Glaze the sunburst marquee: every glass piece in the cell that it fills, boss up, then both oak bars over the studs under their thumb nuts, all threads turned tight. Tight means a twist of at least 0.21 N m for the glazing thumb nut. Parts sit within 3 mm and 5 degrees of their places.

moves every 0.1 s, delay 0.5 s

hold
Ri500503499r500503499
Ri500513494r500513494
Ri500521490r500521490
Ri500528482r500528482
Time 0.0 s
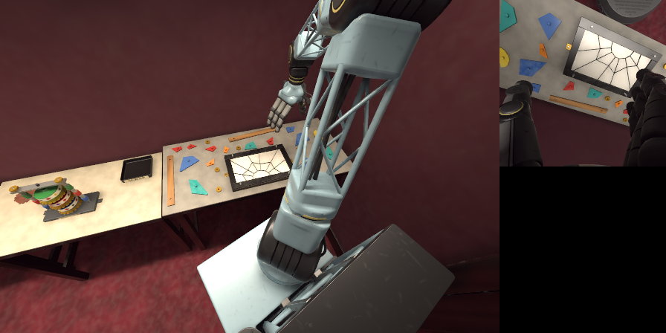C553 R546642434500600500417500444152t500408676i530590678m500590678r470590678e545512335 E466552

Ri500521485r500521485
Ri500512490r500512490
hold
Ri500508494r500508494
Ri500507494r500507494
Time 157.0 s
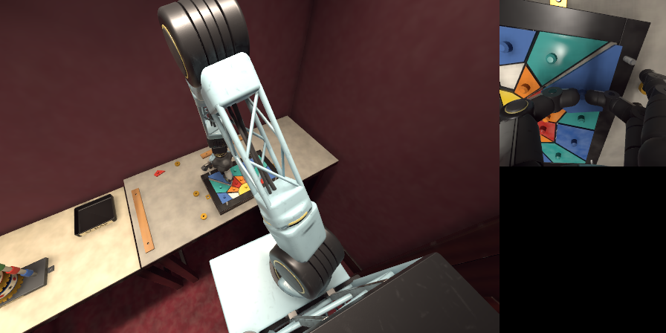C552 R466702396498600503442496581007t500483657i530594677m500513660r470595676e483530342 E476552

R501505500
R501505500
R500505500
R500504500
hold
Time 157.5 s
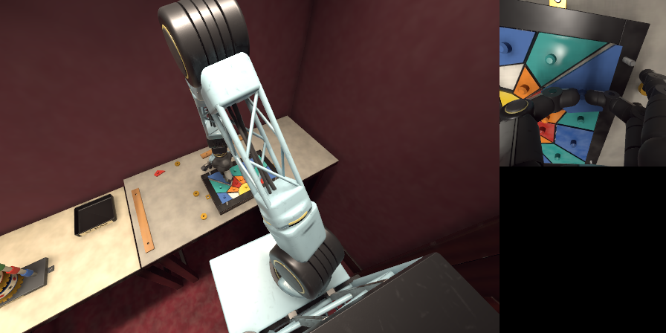C552 R466703396497600503441496580007t500483657i530594677m500513660r470595676e484531344 E476552

hold
hold
hold
R500500500t500507496m500488494
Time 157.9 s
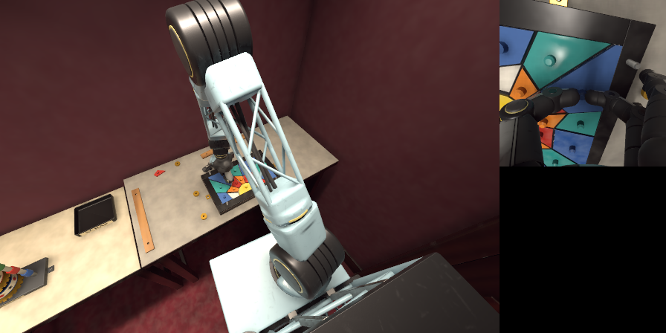C552 R466706396497600502440496580007t500483657i530594677m500513660r470595676e484532346 E476552

Rt500500499m500499500
Rt500499500m500501500
Rt500499500
Rt500499500m500500499
Rt500499500m500501500
Rt500495500i500502499m500505500r500502499
Rt500494500i500516491m500506500r500515492
Ri500523487r500517491
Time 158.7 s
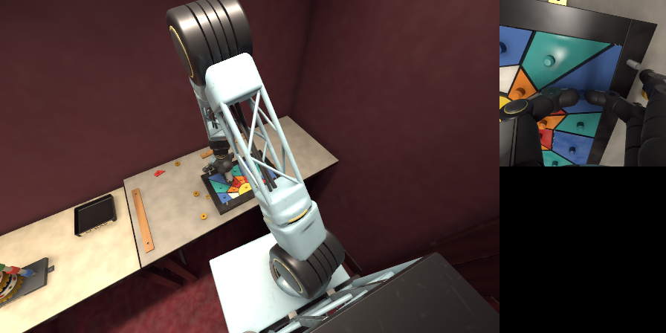C552 R466706396496600502440496580010t500481657i530594677m500515660r470595676e484532346 E476552

Rt500499501i500523485m500502500r500517490
R497495500500498500500i500516489r500515489
R492486501500496500500m500499500r500513490
R479479503500490500500t500501500i500508493r500510492
R462479504500483500500i500505496r500506495
R449483506500477499500i500505496
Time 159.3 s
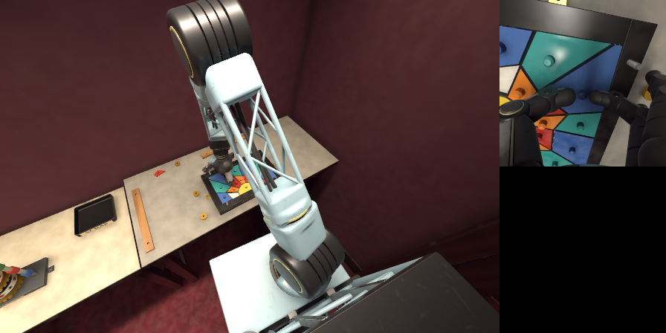C552 R466706396496600502440496580021t500476657i530611668m500521660r470608669e484532346 E476552

R443488507500474499500
R442493507500474499500e479512499
R443496507500474500500e479515503
R442498507500473500500
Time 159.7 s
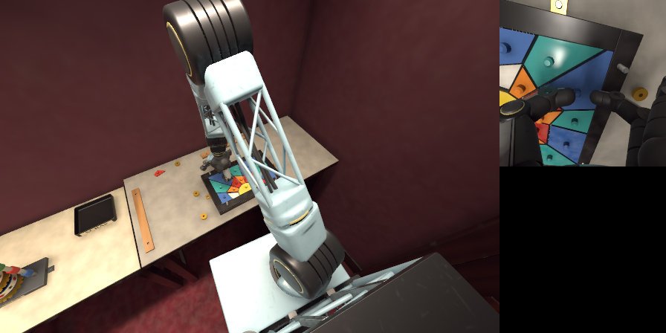C552 R459699397496600502431496573019t500477658i530621660m500520660r470622659e483530341 E476552

R442500507500473500500
R442502507500474500500
R442504507501474500500
R442506507501474501500
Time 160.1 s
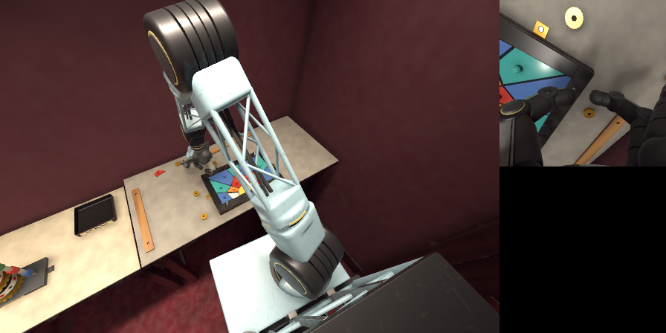C552 R435695399497600500409498541019t500477658i530623658m500520660r470624657e474534340 E476552

R442507506501474501500
R444510507501474500500e476533510
R446513506501475500500e475537510
R455516505500480501500e479535510
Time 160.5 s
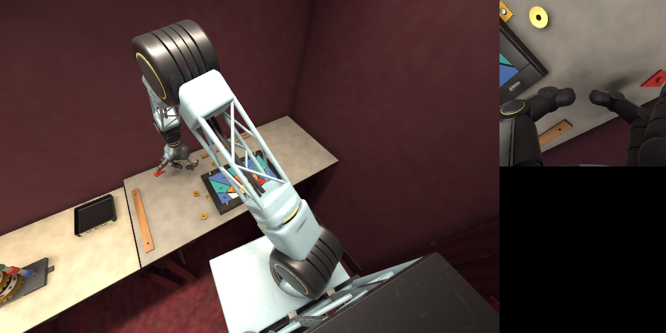C552 R409695402499600499400499502019t500477658i530623659m500520660r470624657e465544344 E476552

R470517503500486501500
R485513502501493501500
R494506501
R500501500500500501500
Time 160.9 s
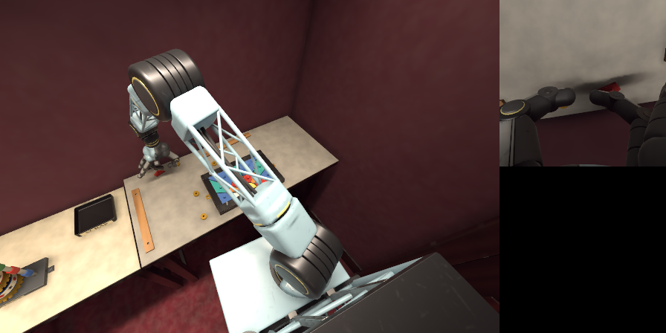C552 R384699405500600499407500462019t500477658i530623659m500520660r470624657e454560349 E476552

R501499500500500501500
hold
R500503500
R501510501
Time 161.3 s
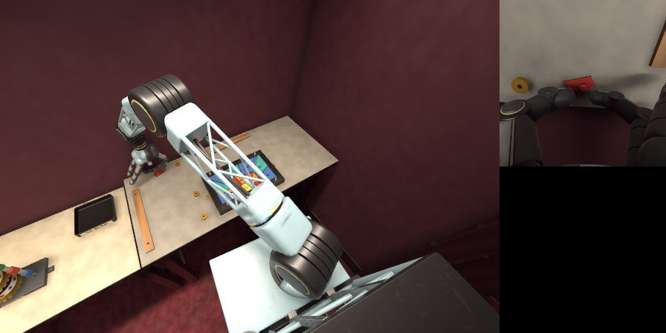C552 R373705406500600499416500446019t500477658i530623659m500520660r470624657e449568351 E476552

R501514501
R500513500
R500510499
R500507500
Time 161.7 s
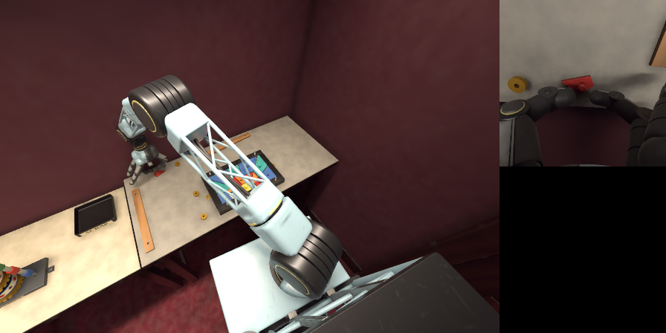C552 R372705406499600499416499446019t500477658i530623659m500520660r470624657e450568352 E476552

hold
R500501500
hold
hold
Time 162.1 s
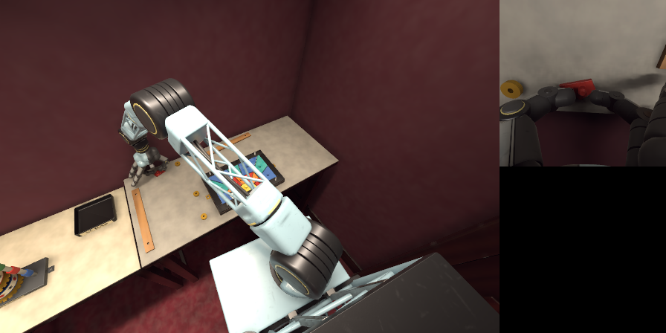C552 R373710406499600499416499446019t500477658i530623659m500520660r470624657e448572353 E476552

hold
Rt500503500m500497500
Rt500505500m500495500
Rm500495500
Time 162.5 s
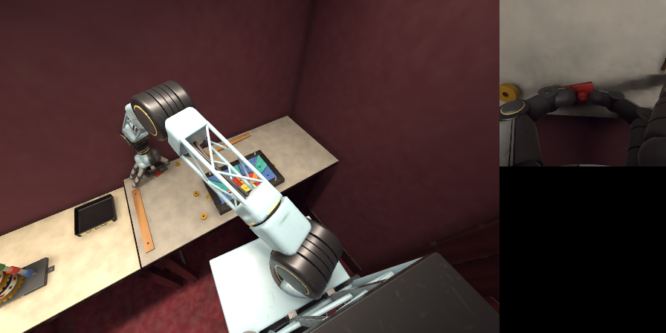C552 R373712406499600499416499446019t500478658i530623659m500520660r470624657e448572353 E476552

Rt500504500m500495500
Rt500499500m500495500
Rt500503498i500500499m500492496r500498502
Rt500509494i500497503m500485490r500494505
Rt500514491i500493506m500479485r500493506
Rt500513492i500492506m500481487r500492506
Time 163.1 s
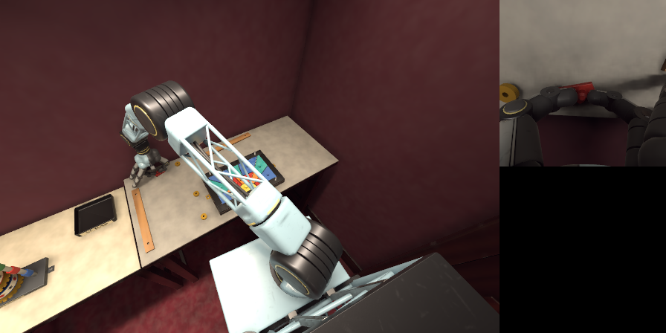C552 R373712406499600499416499446011t500481658i530623659m500516660r470624657e448572353 E476552

Rt500514493i500491506m500479488r500492506
Ri500493505r500492506
Ri500492505r500492505
Ri500492505m500479487r500492505
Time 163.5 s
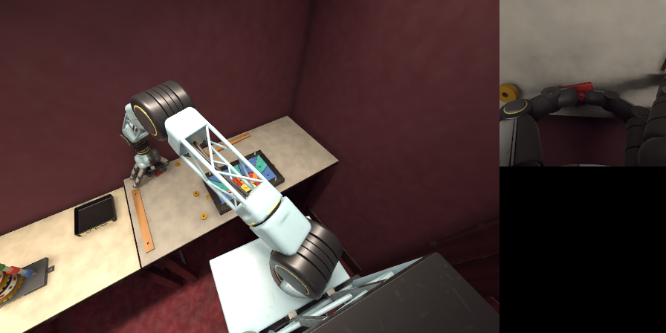C552 R373712406499600499416499446007t500482657i530619662m500513659r470620661e448572353 E476552

Ri500511492r500513490
Ri500513491r500513491
Ri500513491r500513491
Ri500508494r500508493
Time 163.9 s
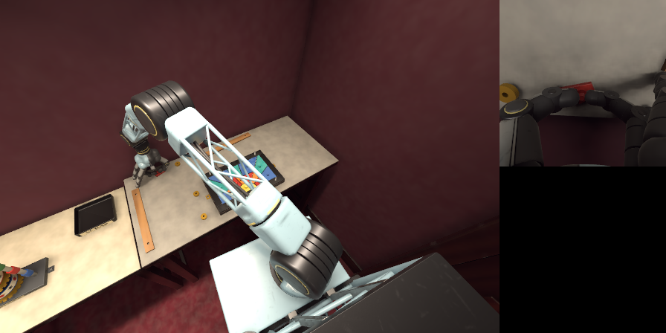C552 R373712406499600499416499446007t500483657i530610669m500513660r470611667e448572353 E476552

hold
Ri500505496r500503497
Ri500505495r500505495
hold
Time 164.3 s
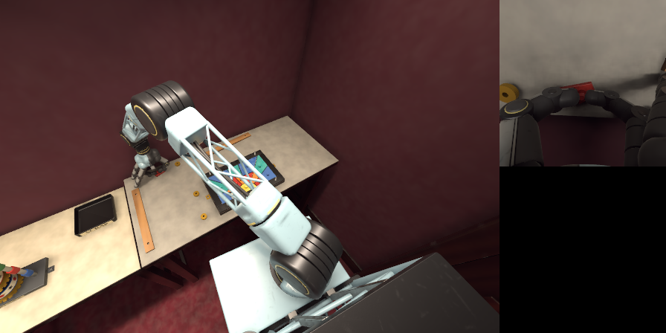C552 R373712406499600499416499446007t500483657i530619662m500513660r470621660e448572353 E476552

hold
hold
R504488499500504500500
R510478497500511500500
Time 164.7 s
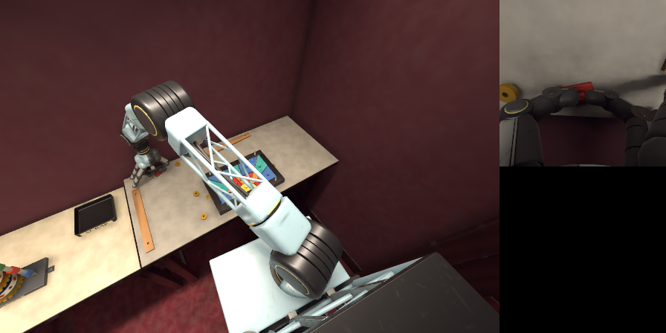C552 R373712406499600499416499446007t500483657i530624657m500513660r470623659e448572353 E476552

R525476491500525500500
R540481487500539500500
R547486484500547500500
R548489483500548500500
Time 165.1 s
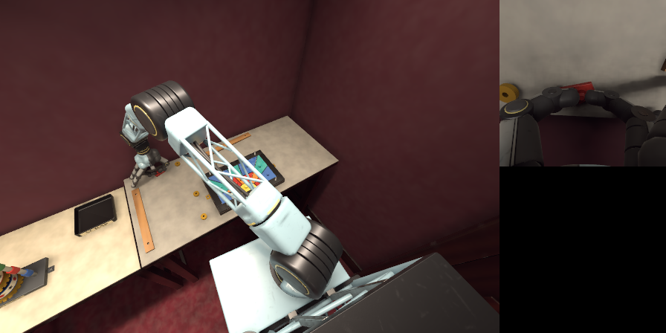C552 R373710406499600499414499448007t500483657i530626655m500513660r470624658e449571352 E476552

R548492484499548500500e507472472
R548493484499548499500e505475472
R548494484499548499500e505478474
R547494484499548499500
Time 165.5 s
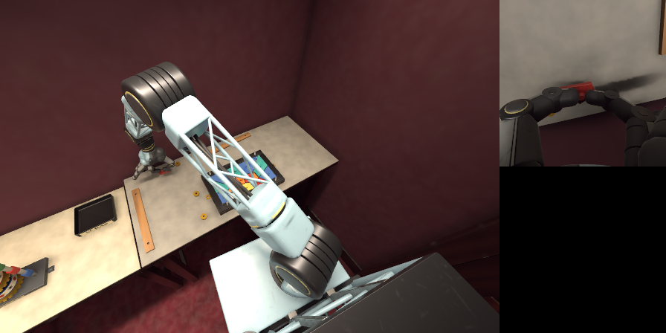C552 R388702401498600501400498498007t500483657i530626655m500513660r470624658e454555344 E476552

R547496483499548499500
R547496483500548499500
R547497483500548499500
R547498484499548500500
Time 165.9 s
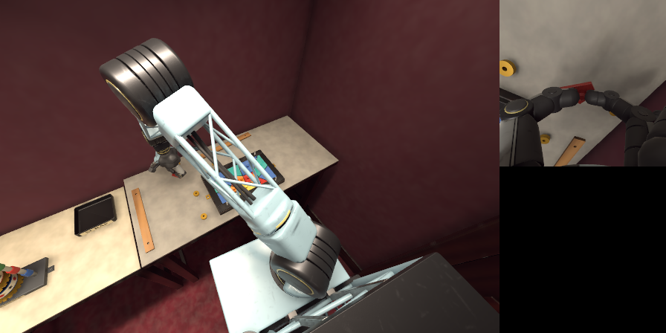C552 R409699394498600501425498566007t500483657i530626655m500513660r470624658e457543332 E476552

R547499484499548500500
R547499484499548499500e501492481
R547499484499548499500e499494482
R546500484500548499500
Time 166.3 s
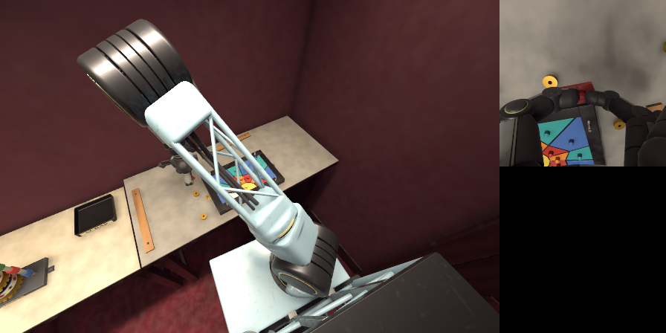C552 R430697387499600502490498599007t500483657i530626655m500513660r470624658e460535322 E476552

R547501484500548499500
R547502483499548499500
R547504484499547499500
R544507486500544499500
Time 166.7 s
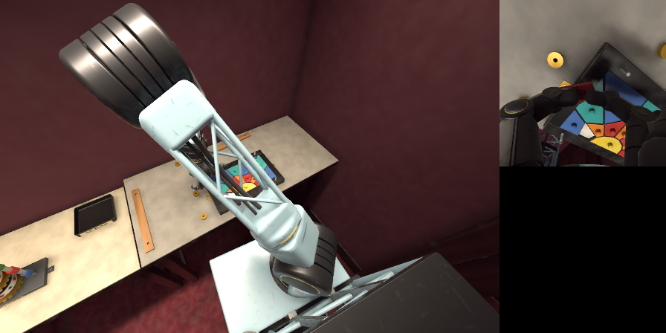C552 R451696380499600501560499580007t500483657i530626655m500513660r470624658e463531316 E476552

R532512490500532500500e496506509
R519515494500518500500e494509513
R508511497499508499500e495507509
Re497503502
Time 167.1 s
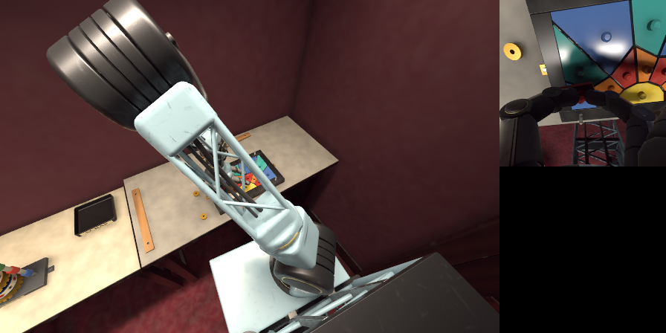C552 R472697373500600501598499519007t500483657i530626655m500513660r470624658e464529313 E476552

hold
hold
hold
hold
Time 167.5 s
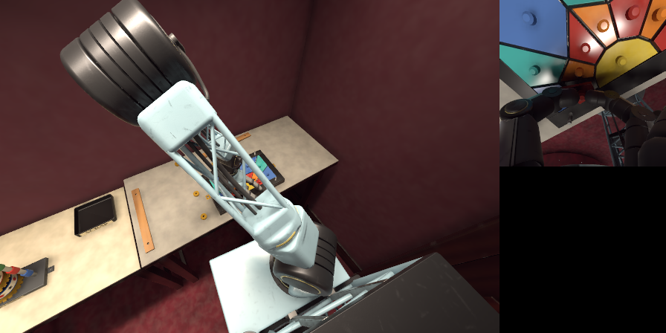C552 R482702369501600500599499484007t500483657i530626655m500513660r470624658e464531318 E476552

R501502501500501500500
R502505501
R502506501500501500500
R501506500
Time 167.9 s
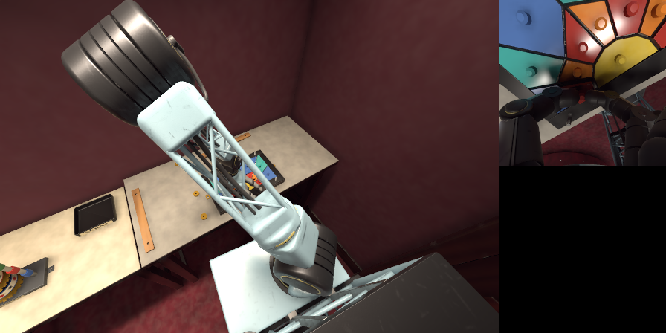C552 R481702369501600500599499485007t500483657i530626655m500513660r470624658e463531318 E476552

R500505500
R500504500
hold
hold
R500500500
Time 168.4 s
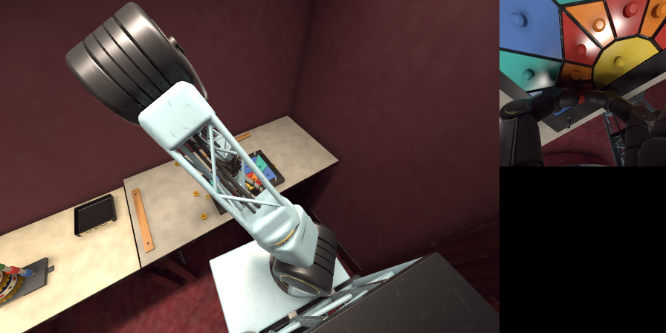C552 R482704370501600500599499483007t500483657i530626655m500513660r470624658e462533320 E476552

hold
Rt500510495m500484491
Rt500503498m500494497r500501499
Rt500499500m500499500r500501500
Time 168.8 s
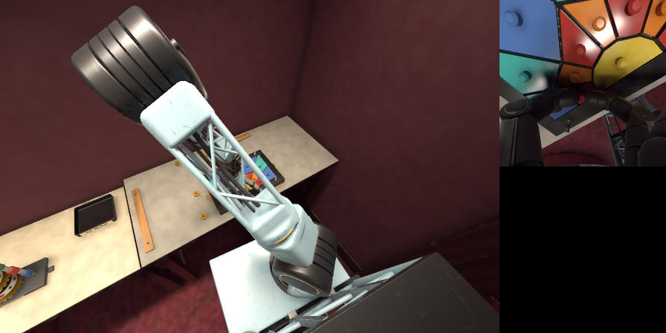C552 R482706370501600500599499483007t500483657i530626655m500513660r470624658e462533321 E476552

Rm500501500
Rt500499500r500501499
Rt500499500m500501500r500500501
Rt500497500m500503500r500498502
Rt500493501i500500501m500508500r500500501
Rt500488502i500499501m500512500
Rt500488502m500512500r500502498
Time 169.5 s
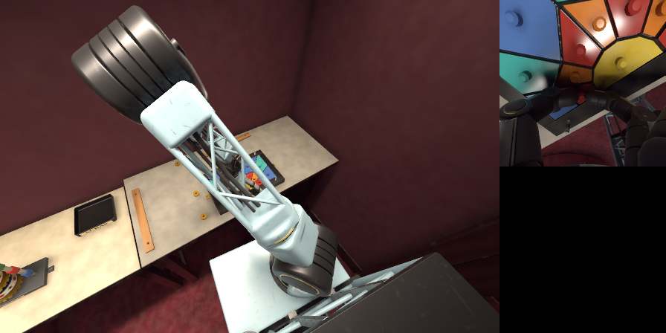C552 R482706370501600500599499483010t500481657i530626655m500515660r470624658e462533321 E476552

Rt500486500i500498502m500512500
Rt500487500m500510500
Rt500488500m500506500
hold
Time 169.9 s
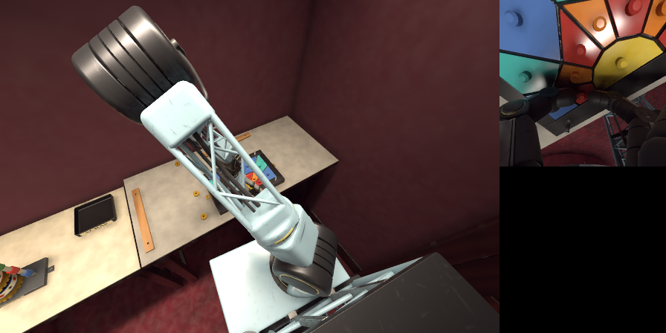C552 R482706370501600500599499483021t500476658i530626655m500521660r470623659e462533321 E476552

R499499500
R495492499500499500500t500498501
R487484496500498500500t500504500m500500501
R469483492500494500500t500506500m500499500
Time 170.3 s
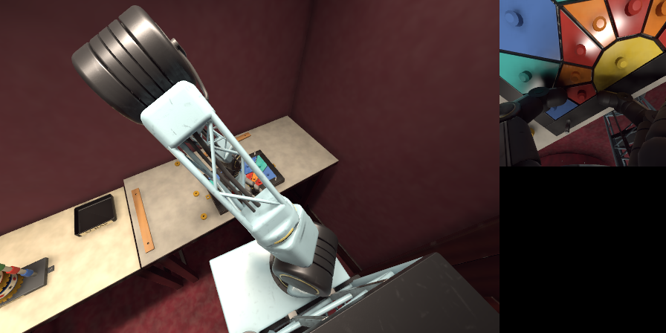C552 R482706370501600500599499483046t500463658i530625657m500532659r470625657e462533321 E476552

R452488488500491500500t500506500
R442492486500489500500t500504500e481504460
R441494485500489500500m500499500e480507462
R441495485500489500500
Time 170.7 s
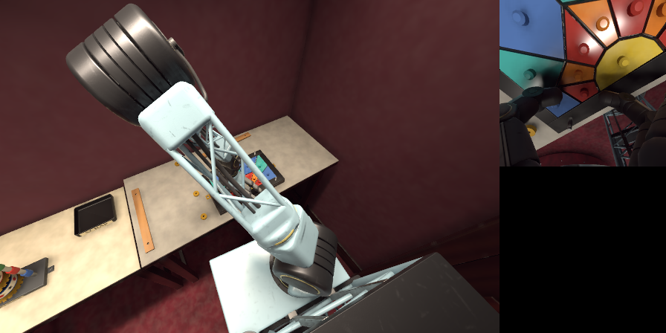C552 R479702369501600500599499485051t500459658i530625657m500534660r470625657e462531316 E476552

R441497486500489500500t500501500
R440498486500489500500
R441499485500489501500
R441499485500489501500
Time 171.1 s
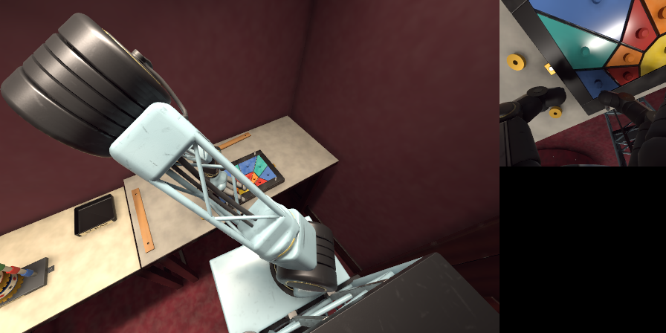C552 R456698363501600500600499500045t500465658i530625657m500533660r470625657e455532300 E476552

R441500486500489501500e484516480
R440501486500488501500
R441502485500489501500
R442502486500489501500
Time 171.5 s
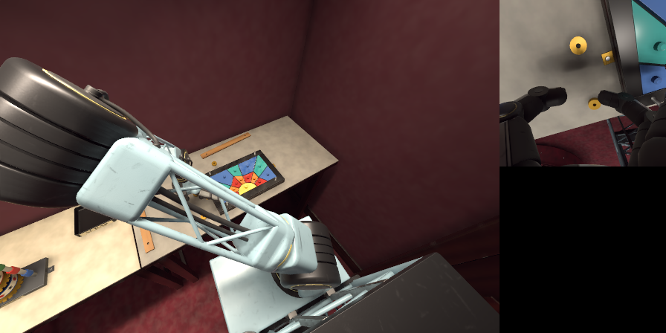C552 R430697357502600501599498517044t500465658i530625657m500532660r470625657e449537288 E476552

R441504486500489501500
R442507486500489500500e481525491
R447510487500490501500e481526493
R462514490500493501500
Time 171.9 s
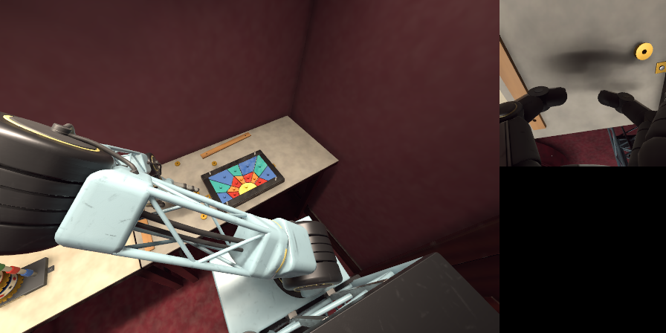C552 R404697350502600501594498533043t500465658i530625657m500532660r470625657e441544279 E476552

R480516496500496501500
R493511499
R499504500
hold
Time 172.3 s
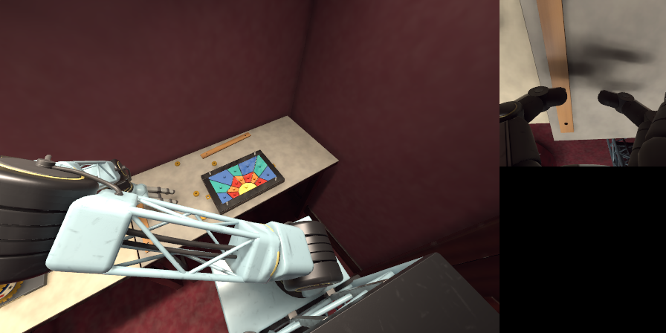C552 R379700344503600501588497548043t500465658i530625657m500532660r470625657e433555275 E476552

hold
hold
hold
R500506501
